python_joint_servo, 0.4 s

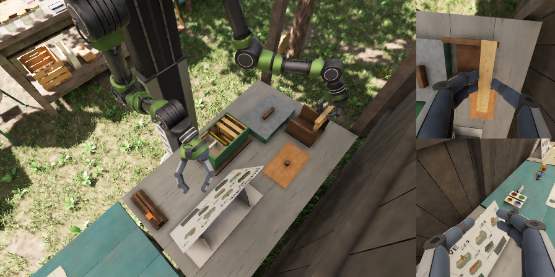R joints -1 -20 138 0 -54 114, 491 -295 406, 58 -58 -57, -70 -71 0, 37, tips 0 -28 145, 12 27 147, -12 27 147. L joints 25 14 82 15 -62 155, 569 423 191, -5 0 -100, 100 5 -5, 16, tips 0 16 144, 12 -17 146, -12 -18 146. Torso joints 831. Base. Camera 740 -409 1090, -43 32 -84, 68 73 -6
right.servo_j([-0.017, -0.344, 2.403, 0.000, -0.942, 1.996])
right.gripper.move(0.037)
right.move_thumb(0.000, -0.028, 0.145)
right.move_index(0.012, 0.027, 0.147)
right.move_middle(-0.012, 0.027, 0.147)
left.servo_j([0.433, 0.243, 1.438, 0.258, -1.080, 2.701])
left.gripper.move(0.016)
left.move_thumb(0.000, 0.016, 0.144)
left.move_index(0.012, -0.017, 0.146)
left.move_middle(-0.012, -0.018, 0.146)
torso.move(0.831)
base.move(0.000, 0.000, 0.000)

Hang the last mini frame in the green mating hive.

right.servo_j([-0.016, -0.345, 2.404, 0.002, -0.942, 1.994])
left.servo_j([0.395, 0.159, 1.731, 0.297, -1.318, 2.647])
left.gripper.move(0.001)
left.move_thumb(0.000, -0.002, 0.136)
left.move_index(0.012, -0.001, 0.140)
left.move_middle(-0.012, -0.002, 0.140)
